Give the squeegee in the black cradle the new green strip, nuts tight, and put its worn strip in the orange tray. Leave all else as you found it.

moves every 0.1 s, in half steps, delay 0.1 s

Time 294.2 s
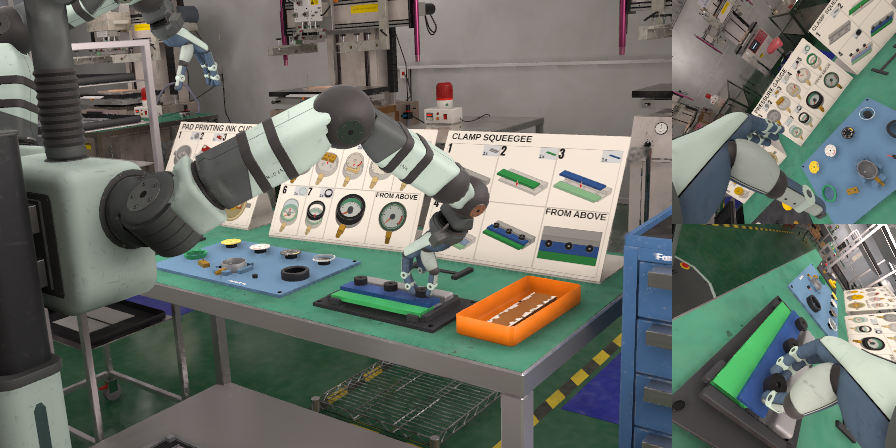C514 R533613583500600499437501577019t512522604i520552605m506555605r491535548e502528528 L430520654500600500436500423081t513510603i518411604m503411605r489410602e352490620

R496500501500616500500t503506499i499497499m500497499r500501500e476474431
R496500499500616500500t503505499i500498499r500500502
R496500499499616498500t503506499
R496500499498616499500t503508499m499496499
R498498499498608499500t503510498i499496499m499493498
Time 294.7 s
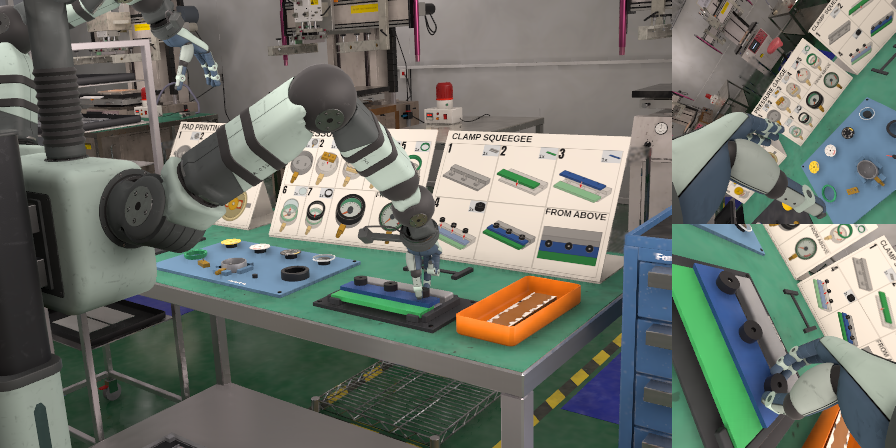C514 R533613583500600500540500592020t512522604i520552605m506556605r491536548e495520514 L430520654500600500436500423081t513510603i518411604m503411605r489410602e352490620

R501500498499604498500t502509498i499495499m499491497r500500499
R501500498499600498500t501507498m500493497
R501500496498600499500t500505499i499496499m500494498
R499500496498602499500t499503499
R499500496498610499500t499503499i499497499m500495498
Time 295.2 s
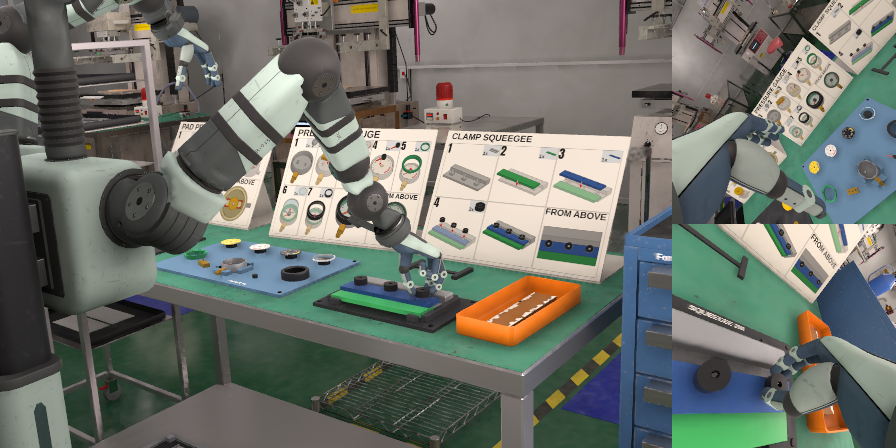C514 R533613584500600500598500520017t515524604i520552605m505557606r491536548e491512538 L430520655500600500436500423081t513510603i518411604m503411605r489410602e352490620

R499500496498616499500t498502499r500500501
R497500495498618499500i499498499r500500502
R497500495498618499500t499505499
R495500495498620499500t500510498i499496499m499494498e490570589
R495500496500616500500t502514497i499494499m499493498r500500499e482576588
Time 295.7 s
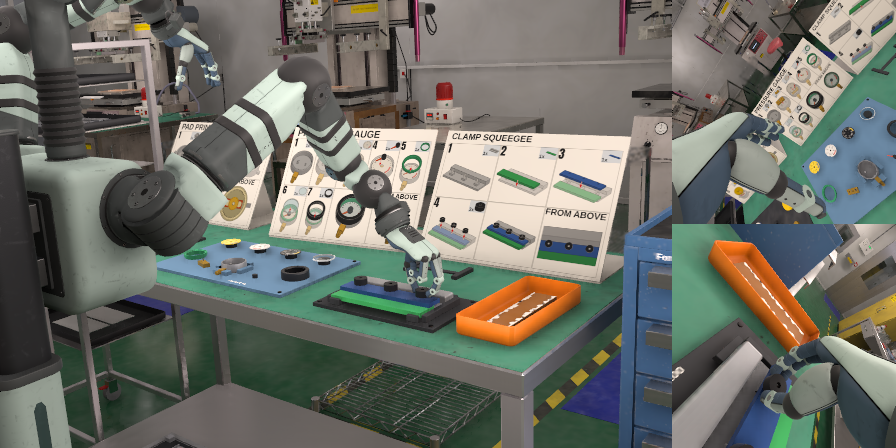C514 R534613583501600500566499425020t513521604i520552605m506555605r491535549e487521565 L430520655500600500436500423081t513510603i518411604m503411605r489410602e352490620

R497500497500606500500m500495499r500500498
R497500497500596500500r500501498e489594563
R496502499502594501500t505509498i499498499m500497499e491586547
R494500500502598501500t506507499
R492500498502604501500t506504499i499500500m499497499r500499501e530560488
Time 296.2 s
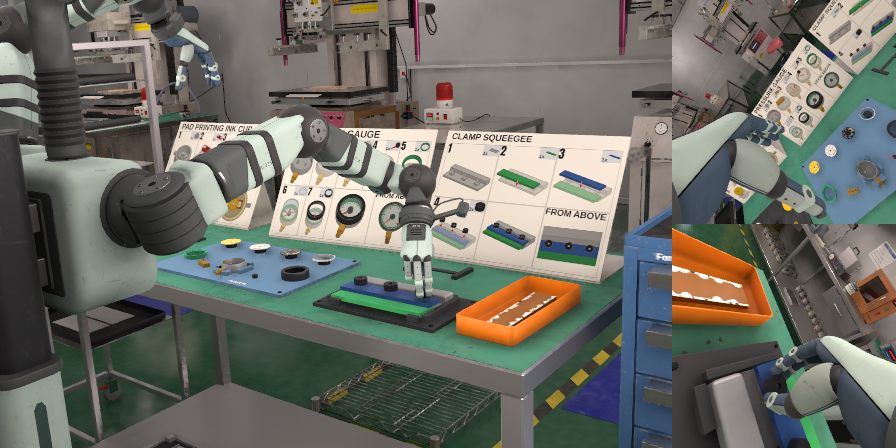C514 R535613582501600499474500403018t509522604i520551605m506556605r491536548e484541582 L430520654500600500436500423081t513510603i518411604m503411605r489410602e352490620

R494500498502610501500t504504499r500499502e547522459
R494498498501596502500t502503500r500499503e547506449 L498500499
R496498499499554502500t501504499
R496498501500516500500i500498499
R496498501
